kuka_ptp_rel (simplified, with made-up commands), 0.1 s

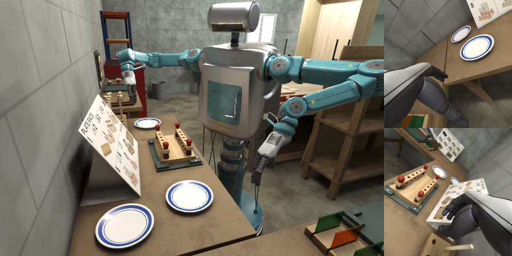R joints 59 82 -43 112 107 -68 -31, 431 -338 213, -1 0 -100, 55 83 -1, 23, tips 15 28 124, 24 66 125, 6 66 125. L joints 34 94 -48 134 44 -48 61, 401 369 106, 0 0 -100, -100 0 0, 96, tips 15 12 123, 21 -106 124, 4 -106 125. Torso joints 287. Base. Camera 1000 613 516, -67 -63 -39, -69 72 1

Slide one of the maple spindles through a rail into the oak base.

R: PTP_REL {A1 3.91, A2 -2.17, A3 -2.48, A4 -3.92, A5 -2.27, A6 -0.98, A7 2.12}
R: GRIP(24.1)
L: PTP_REL {A1 -0.02, A2 -0.04, A3 -0.02, A4 -0.06, A5 -0.01, A6 0.03, A7 -0.03}
